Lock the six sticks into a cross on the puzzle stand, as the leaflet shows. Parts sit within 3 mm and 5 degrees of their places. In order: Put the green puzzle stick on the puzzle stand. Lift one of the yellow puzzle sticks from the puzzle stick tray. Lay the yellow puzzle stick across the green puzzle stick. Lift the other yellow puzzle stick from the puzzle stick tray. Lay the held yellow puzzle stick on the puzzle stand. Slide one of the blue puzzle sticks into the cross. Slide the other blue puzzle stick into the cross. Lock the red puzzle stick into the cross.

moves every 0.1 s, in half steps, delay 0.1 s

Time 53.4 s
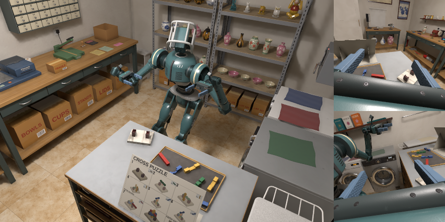C536 R451715639585507448447499415110e431759719 L548695571422508438440517578110e621758619

hold
R500494500 L500494500
R500482500e500482500 L500482500e500482500
R500466500e500464500 L500464500e500466500
R500452500e500454500 L500452500e500452498
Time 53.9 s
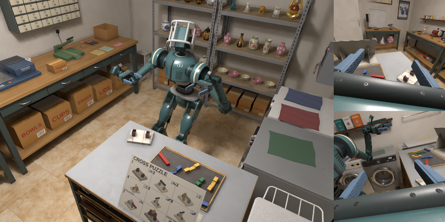C536 R451712639585507448447499415110e431757719 L548692571422508438440517578110e621756619

R500446500e496450496 L500446500e502446492
R500450500e498454498 L500452500e502452496
R500456500e500458500 L500456500e500456500
R500462500e502460502 L500462500e498462504
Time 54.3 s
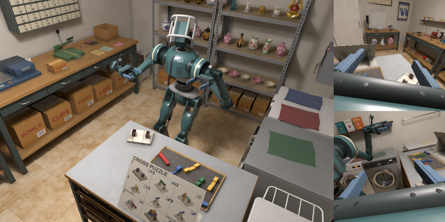C536 R451701639585507448447499415110e431747718 L548682571422508438440517578110e622745618

R500472500e504464504 L500472500e496472512
R500488500
hold
hold
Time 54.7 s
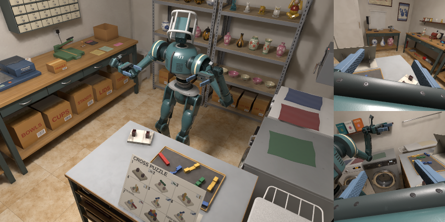C536 R451697639585507448447499415110e431740719 L548677571422508438440517578110e621739620

hold
hold
hold
B501502499
B503506498
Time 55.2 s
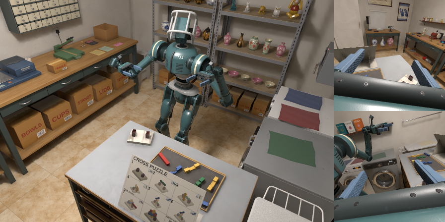C536 R451697639585507447447499415110e431741719 L548677571422508438440517578110e621740619

B505510497
B506514497
B508518496
B509522494
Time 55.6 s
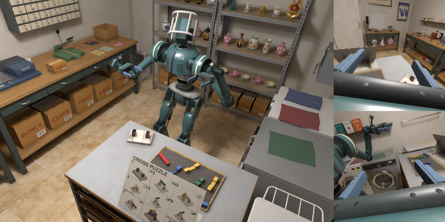C536 R453697635584507447447499415110e433741716 L549677567421508439441517579110e622740615

B511525493
B513528492
B514530492
B515533491
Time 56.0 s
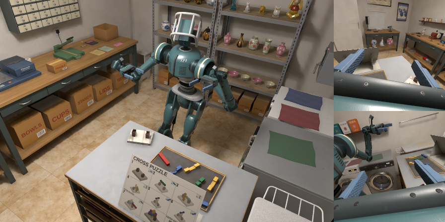C536 R456697626583507445445499417110e438741708 L551677556420508441442517580110e625739603

B516535490
B517537490
B517538490
B517539490
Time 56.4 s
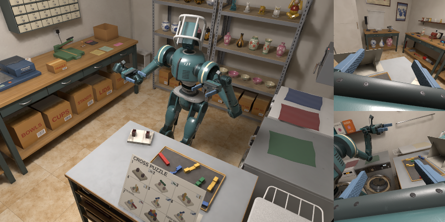C536 R461697614582507443443499418110e445741696 L553677540418508443445517582110e629739586

B518539489
B518539489
B518538489
B517537490
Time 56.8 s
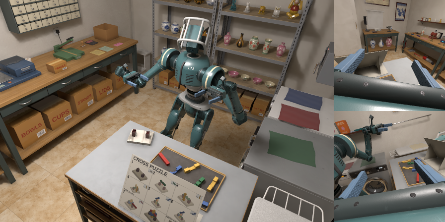C536 R466697600580507440440499420110e452741683 L556677523416508446447517583110e633739567

B516536490
B515535491
B515533491
B514531492
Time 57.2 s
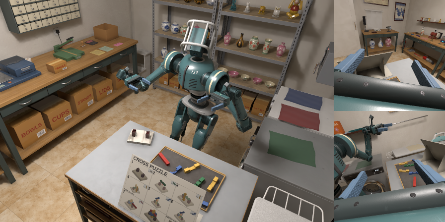C536 R470697587578507438438499422110e459741670 L558677508415508448450517585110e636739549

B513528492
B511524493
B509521494
B508517495
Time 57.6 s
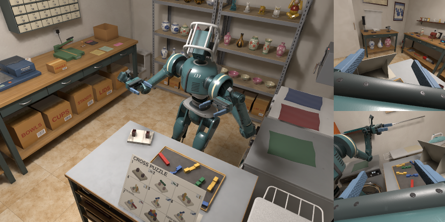C536 R472697577577507436436499423110e464741660 L558677496414508450452517586110e638739534

B506514496
B504510498
B502506499
hold
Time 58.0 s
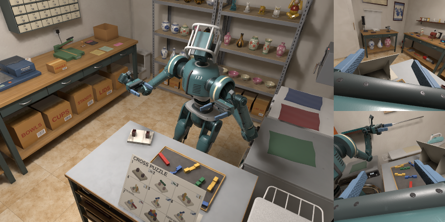C536 R474697572576507435435499424110e466741654 L559677490413508451453517586110e639739527

hold
R494506504502498500460 L492508490504498498500
R488514508504498502460 L482518476508496496500
R478526516508496504460 L466532454514492494500
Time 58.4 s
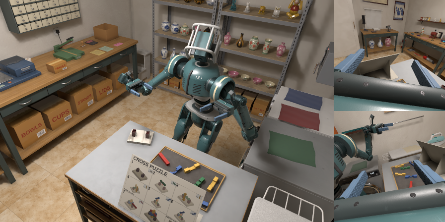C536 R473697573576508436436500423102e466740654 L558678489414510450452515586110e639739527

R466538524512494506460 L454544438518490492500
R458550532516490508460 L448550430522488490500
R454556534518488510460 L448550428522486488500
R450556536520490510500e476468528 L450546430522486486500
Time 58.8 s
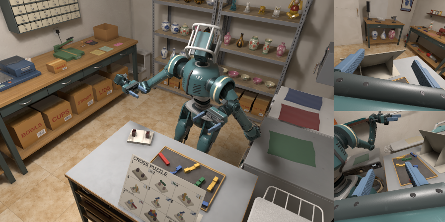C536 R466706578579517441440504420066e464738657 L548687476419522446446507584110e640733522

R450556538518492510500e472458540 L450542434524488486500
R450556538516494512500e474454542 L452536440522488484500e486422450
R452556536516496512500e478456536 L458532442522486482500e474430452
R454554534514498514500e484466528 L466528446522486482500e446464458
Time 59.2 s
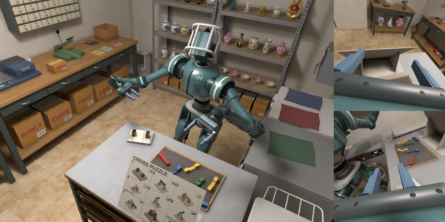C536 R455718586580531449444510418040e459730664 L538696463427540444439500579110e639718511

R454550534512500514500e486468526 L468524448520488482500e424492462
R452550534512502514500e490474524 L464520454520490480500
R450552536510504516500 L464516458522490476500
R450554536508508518500 L464510462524492474500
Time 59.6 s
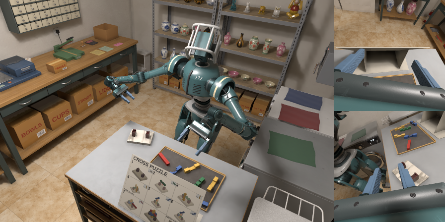C536 R445729594577543452443511419040e456723670 L531701452439558446432498574110e624714503

R450554536508510520500 L466506464524492472500
R454550534506512520500 L468504466524492472500
R456544530504512520500 L470502468522494472500
R464536524502512518500 L472500470522494472500
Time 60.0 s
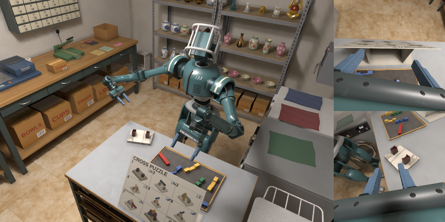C536 R435740601566555449436506424040e456722675 L523702444456578455428499570110e602708497

R470530520500510514500 L472500470522494470500
R480520514500506510500 L474500472520494474500
R486514510500504506500 L478500476516494478500
R494506504 L486500482512494484500
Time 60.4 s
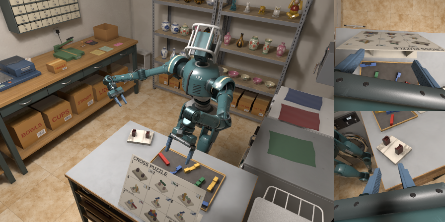C536 R429745605557561445431500428040e457722679 L518702438475591467426504567110e582694497

L492500488508496490500
L496502494502498494500
L498502496500500498500
hold
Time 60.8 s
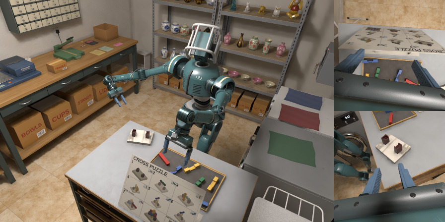C536 R429746605557561445430500428040e457722680 L516701436483594471425506566110e572684501

hold
L510510508504498498460
L524522518510496496460
L544540534520496492460
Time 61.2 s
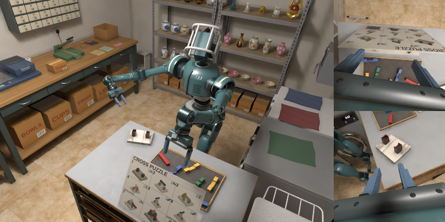C536 R429746605557561445431500428040e457722680 L517703437484595473424505565105e573685501

L560554546526494490460
L566564552528494488460e566548484
L566570552526494490460e580536482
L562574550522496492465e592530488
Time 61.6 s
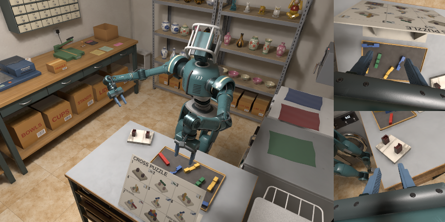C536 R429746605557561445431500428040e457722680 L529714447491599489422500562070e583694497

L558580546516498494500e594524492
L552582540510500498500e594526500
L550586538506500502500
L544590532500502506500
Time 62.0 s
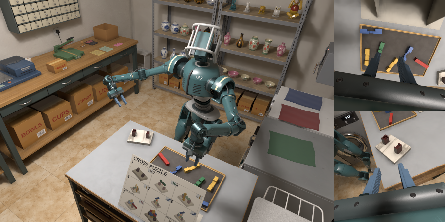C536 R429746605557561445431500428040e457722680 L541732456494600498421496561039e602700496

L538592526494504508500
L534596522486506510500
L530598518482506514500
L526600514476508516500
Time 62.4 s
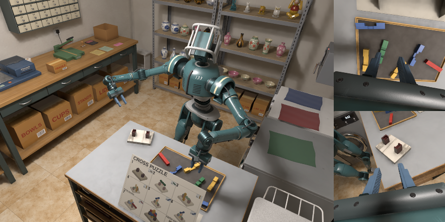C536 R429746605557561445431500428040e457722680 L549752462488599492423496564039e621706500

L522598510474508516500
L518588508474508516500
L514574506478508514500
L510550504486506510500
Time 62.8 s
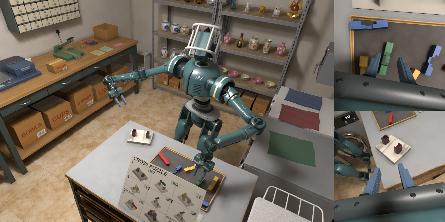C536 R429746605557561445431500428040e457722680 L554772464476594476427499569039e635706505

L506530504492502506500
L502512502
hold
hold
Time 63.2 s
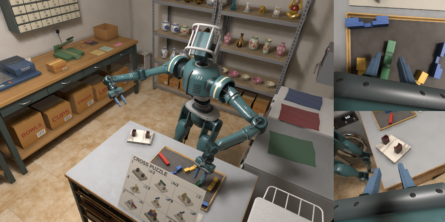C536 R429746605557561445431500428040e457722680 L555778465472591471429500570039e638705507

L500508500
L500516502
L502530504500502500500
L502538506
L502540504
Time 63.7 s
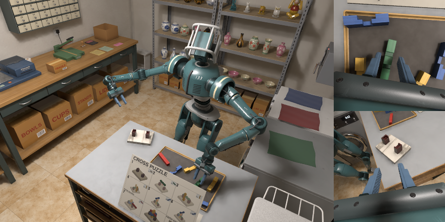C536 R429746605557561445431500428040e457722680 L555781465471591471429500570039e638707507

L500534500498500498500
L500526500
L500516500500500500500
hold
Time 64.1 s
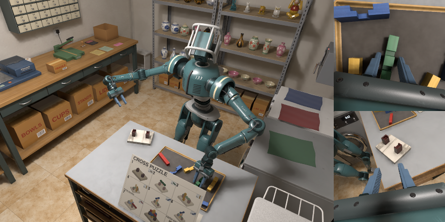C536 R429746605557561445431500428040e457722680 L555788466472592471429501571039e636710507

L500502500
hold
L500500500500500500462
hold
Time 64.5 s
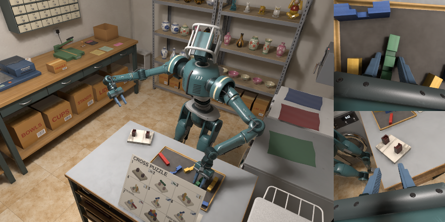C536 R429746605557561445431500428040e457722680 L555789466472592471429500571039e636710507

hold
hold
hold
hold
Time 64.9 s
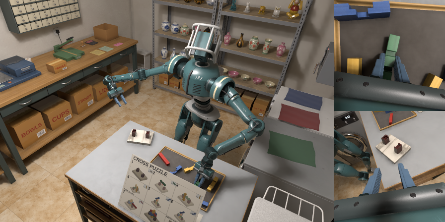C536 R429746605557561445431500428040e457722680 L555789466472592471429500571021e636710507

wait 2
L500492500
L500482502
L494468508500502500500
L484460516500504500500
L470462532500508498500
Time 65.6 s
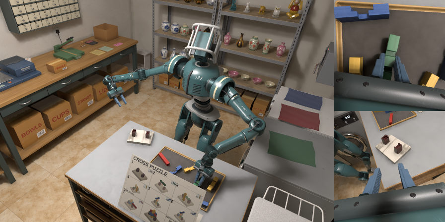C536 R429746605557561445431500428040e457722680 L555786467472592471430500571021e637709507

L456470548502512498500
L442480564502518498500
L432486574502520498500
L428490580502520498500
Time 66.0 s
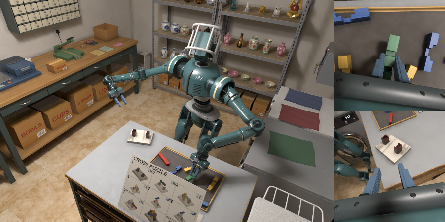C536 R429746605557561445431500428040e457722680 L546779476470592474436501577021e634710506

L428490578502522498500
L430490580502522498500
L430490580502520498500
L428490578502520498500
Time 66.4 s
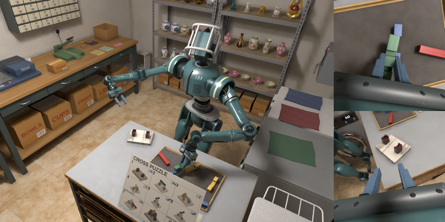C536 R429746605557561445431500428040e457722680 L531777493468593480449501586021e624718504

L428490578502522500500
L428490578502522500500
L428488580500522500500
L428488580500520500500
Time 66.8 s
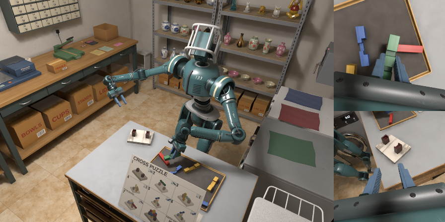C536 R429746605557561445431500428040e457722680 L516774509466593486463500593021e609726504

L428488580502520502500
L430488578502522502500
L430488578500522502500
L430490578500520502500
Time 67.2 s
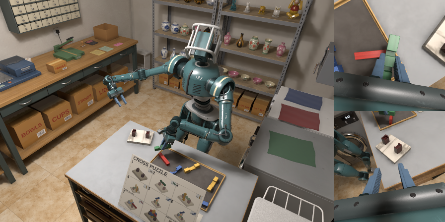C536 R429746605557561445431500428040e457722680 L500772526464593492478500598021e591730507

L428488580502520502500
L428488580500522502500
L430488578500522502500
L428488578500520504500
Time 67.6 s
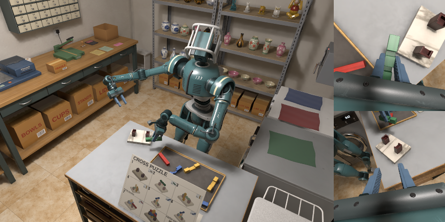C536 R429746605557561445431500428040e457722680 L485769543463593498493500600021e573732513

L428488580500520504500
L432488576500520504500
L436492572500520504500
L450502554500514504500
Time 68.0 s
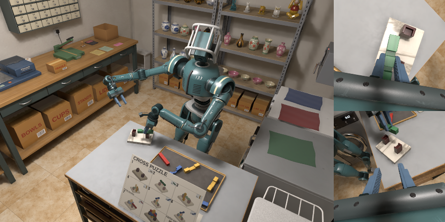C536 R429746605557561445431500428040e457722680 L470767559461592503508500600021e557730522

L468514536500510502500
L484518516
L496514506
L500508500
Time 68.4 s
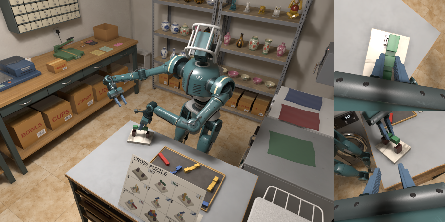C536 R429746605557561445431500428040e457722680 L462769567460592506517500599021e550729528

hold
hold
hold
L502506498
L502512498
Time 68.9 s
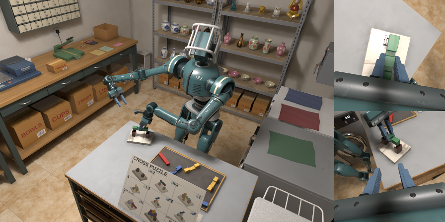C536 R429746605557561445431500428040e457722680 L462770567460591507517500599021e550730528

L502518496498502500500
L502520496
L500518498
L500516500
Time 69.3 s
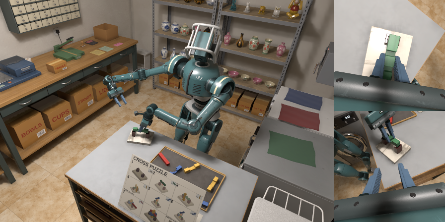C536 R429746605557561445431500428040e457722680 L462773567460591506518501598021e551731528

L500512500
L500510500
hold
L500502500500500500500
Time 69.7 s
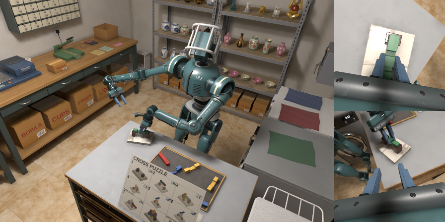C536 R429746605557561445431500428040e457722680 L462776567460591506517501598021e551732529

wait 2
L500502500500500500513
hold
L500502500
hold
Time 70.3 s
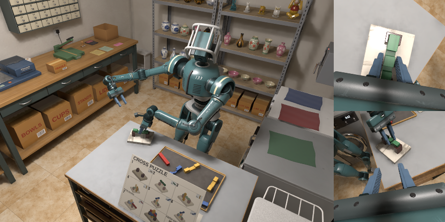C536 R429746605557561445431500428040e457722680 L462776567460591506518501598033e552732529

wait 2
L500490500
L500478498
L504462496
L510454492500498500504
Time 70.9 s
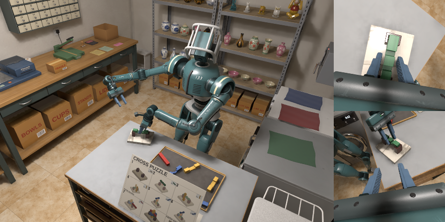C536 R429746605557561445431500428040e457722680 L462774567460591506518501598034e551731529

L524458482500494498500
L540468470500488498500
L558484454502484496500
L572498444502482496500
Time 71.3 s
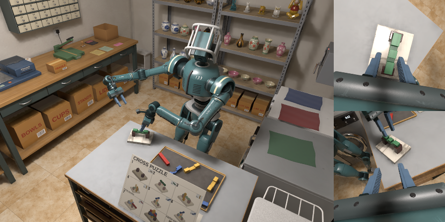C536 R429746605557561445431500428040e457722680 L467766563460592504513501599038e554729524

L580508438502478496500
L582510436500478496500
L584510434500478496500
L584512434500478496500
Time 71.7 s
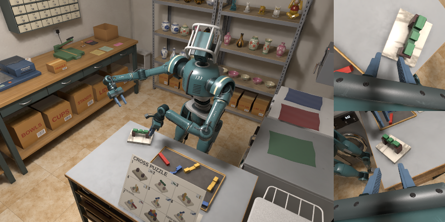C536 R429746605557561445431500428040e457722680 L484766550462592499498500600038e569731514

L584512434500478496500
L584510434500478496500
L584510434500476496500
L584510434500476498500
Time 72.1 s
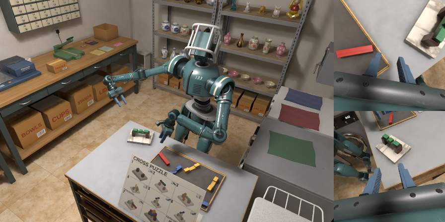C536 R429746605557561445431500428040e457722680 L502768536465593494482500598038e588730507

L584510434500478498500
L584510434500478498500
L584510434500478498500
L584512434498478498500
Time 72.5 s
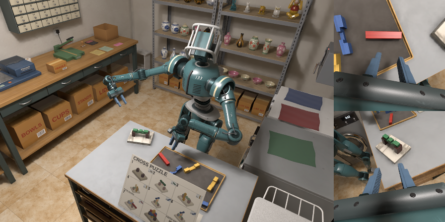C536 R429746605557561445431500428040e457722680 L520770523467594488465500594038e609726504

L582510434498476500500
L582510434498476500500
L584510434500478500500
L584508434500478500500
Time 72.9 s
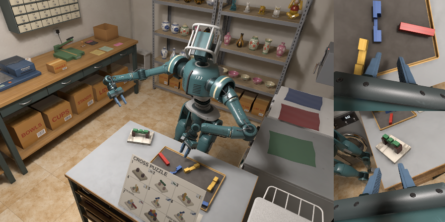C536 R429746605557561445431500428040e457722680 L538773509470594482449501586038e628716505

L584508432498478500500
L584510434498478502500
L584510434498476502500
L584508434498476502500
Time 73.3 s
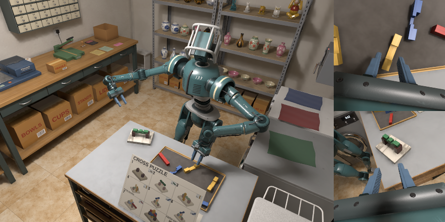C536 R429746605557561445431500428040e457722680 L556775495473593477436500577038e643701509

L582508436498478502500
L582508436496480502500
L570508444498482502500
L558506454498484502500
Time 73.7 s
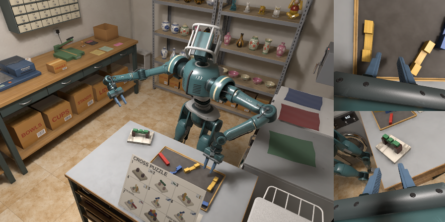C536 R429746605557561445431500428040e457722680 L573777481476592471424501565038e650687513

L538504468498490502500
L524502482498494502500
L512502492500496500500
hold
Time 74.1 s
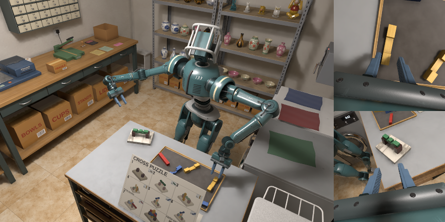C536 R429746605557561445431500428040e457722680 L583778474477592468419500559038e651682515

hold
hold
L500506500
L500516500
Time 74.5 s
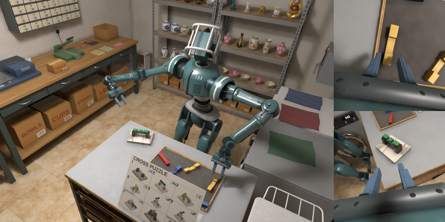C536 R429746605557561445431500428040e457722680 L583778474477592468418500558038e651682515

L502528502
L502536502500500498500
L502538500
L500534500
